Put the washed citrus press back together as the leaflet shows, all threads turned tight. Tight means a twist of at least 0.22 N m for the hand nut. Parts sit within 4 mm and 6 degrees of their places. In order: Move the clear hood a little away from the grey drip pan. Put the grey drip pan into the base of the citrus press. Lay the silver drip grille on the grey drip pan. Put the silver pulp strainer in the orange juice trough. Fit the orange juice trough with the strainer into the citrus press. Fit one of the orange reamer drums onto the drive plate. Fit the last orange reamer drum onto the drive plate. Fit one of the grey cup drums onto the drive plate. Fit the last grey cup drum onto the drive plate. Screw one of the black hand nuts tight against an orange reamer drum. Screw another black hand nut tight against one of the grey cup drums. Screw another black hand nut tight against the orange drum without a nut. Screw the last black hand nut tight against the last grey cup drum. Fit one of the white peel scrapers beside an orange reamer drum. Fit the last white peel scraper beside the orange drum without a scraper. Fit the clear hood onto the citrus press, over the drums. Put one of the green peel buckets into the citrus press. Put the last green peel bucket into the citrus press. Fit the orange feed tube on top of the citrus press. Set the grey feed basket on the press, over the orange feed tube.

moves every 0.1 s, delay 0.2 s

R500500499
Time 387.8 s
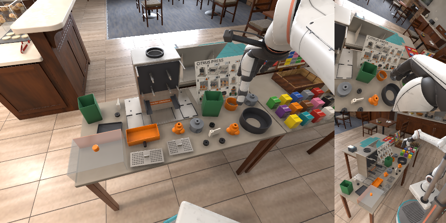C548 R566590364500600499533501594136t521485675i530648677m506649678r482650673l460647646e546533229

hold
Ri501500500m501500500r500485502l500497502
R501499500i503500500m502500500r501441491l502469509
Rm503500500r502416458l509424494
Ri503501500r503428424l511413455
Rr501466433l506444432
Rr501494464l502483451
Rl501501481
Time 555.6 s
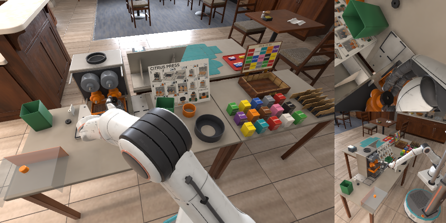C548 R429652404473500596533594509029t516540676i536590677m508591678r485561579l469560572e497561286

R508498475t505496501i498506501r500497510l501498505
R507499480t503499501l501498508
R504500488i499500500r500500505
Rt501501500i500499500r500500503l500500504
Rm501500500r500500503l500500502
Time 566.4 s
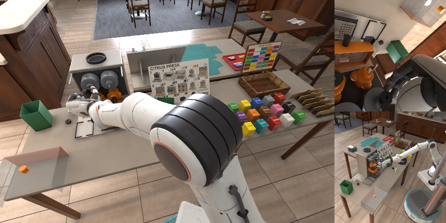C548 R407628396473500596421557478024t522542677i533590679m509585677r486561579l469559572e511548281

R502499500494499523500t504527491i498482494m500493497
R502499500494499524500t505530490i497481493m499491496
R502499500493499528500t506531489i497480493m499490496
R502499500492500534500
R502499499491500538500
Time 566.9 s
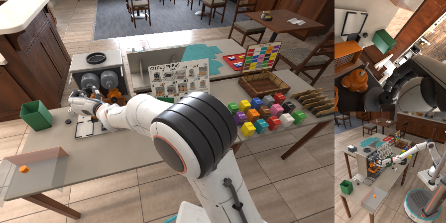C548 R407628397473500596406521474023t520542677i534589678m509585677r486561579l469559572e510551286

R501499499490500541500
R501499499490500543500
R501500499490501545500
R501500499490501547500
R501500499489501549500
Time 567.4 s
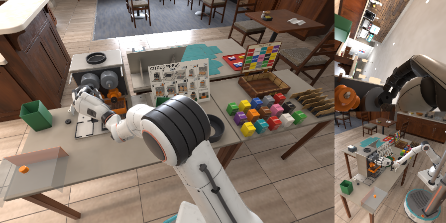C548 R407628397472502596424439479023t520542676i534589678m509585677r486561579l469559572e501564295

R501500499489501549500
R501500499489502549500
R500500499488502550500
R500500499487502552500
R500499498487502552500
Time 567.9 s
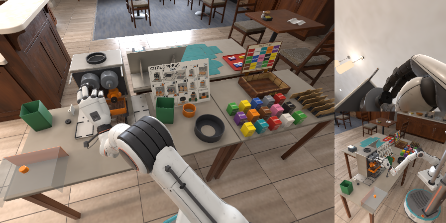C548 R408628397471501596494400499023t520542676i534589678m509585677r486561579l469559572e485584295

R500499498486502553500
R500499499485501554500
R500499499485501554500
R500499498484501554500
R500498499484500554500t508531490m500491497
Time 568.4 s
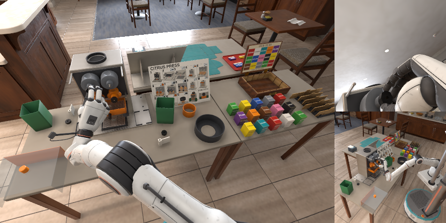C548 R408629397472499596580444522023t519542676i534588678m509585677r486561579l469559572e475593286

R500498499484499553500
R501498499484499552500
R501497499484499553500
R501497499484499553500
R501497499485498552500
